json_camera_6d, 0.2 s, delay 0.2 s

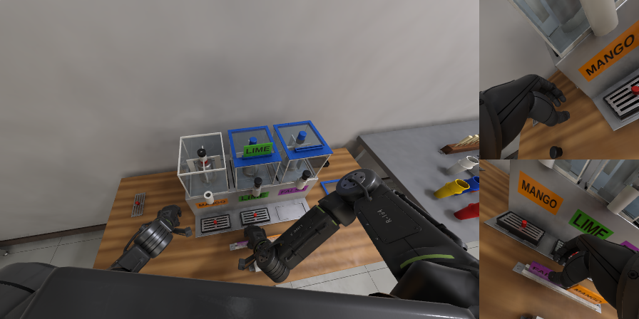R 32 310 629, -20 62 76, -10 -79 61, 21, tips 12 23 104, 20 56 105, 6 56 105, -8 34 55, -18 33 50. L -235 227 620, -2 58 81, 24 79 -56, 16, tips 13 -24 105, 20 -54 105, 5 -53 105, -8 -34 56, -18 -33 50. Base. Head 5 52. Camera 770, 0 -62 -79
{"right": {"position": [0.032, 0.310, 0.629], "rotation": [-0.974, -0.051, -0.220, -0.097, -0.786, 0.610], "gripper": 0.021, "thumb": [0.012, 0.023, 0.104], "index": [0.020, 0.056, 0.105], "middle": [0.006, 0.056, 0.105], "ring": [-0.008, 0.034, 0.055], "little": [-0.018, 0.033, 0.050]}, "left": {"position": [-0.235, 0.227, 0.620], "rotation": [0.970, -0.184, 0.157, 0.241, 0.793, -0.559], "gripper": 0.016, "thumb": [0.013, -0.024, 0.105], "index": [0.020, -0.054, 0.105], "middle": [0.005, -0.053, 0.105], "ring": [-0.008, -0.034, 0.056], "little": [-0.018, -0.033, 0.050]}, "base": [0.000, 0.000, 0.000], "head": [0.079, 0.904]}

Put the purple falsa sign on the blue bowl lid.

{"right": {"position": [0.034, 0.311, 0.632], "rotation": [-0.973, -0.055, -0.225, -0.096, -0.786, 0.611], "gripper": 0.021, "thumb": [0.012, 0.023, 0.104], "index": [0.020, 0.056, 0.105], "middle": [0.006, 0.056, 0.105], "ring": [-0.009, 0.034, 0.055], "little": [-0.018, 0.033, 0.050]}, "left": {"position": [-0.235, 0.227, 0.620], "rotation": [0.970, -0.183, 0.159, 0.241, 0.794, -0.559], "gripper": 0.016, "thumb": [0.013, -0.024, 0.105], "index": [0.020, -0.053, 0.105], "middle": [0.005, -0.053, 0.105], "ring": [-0.008, -0.033, 0.056], "little": [-0.017, -0.033, 0.050]}, "base": [0.000, 0.000, 0.000], "head": [0.079, 0.904]}
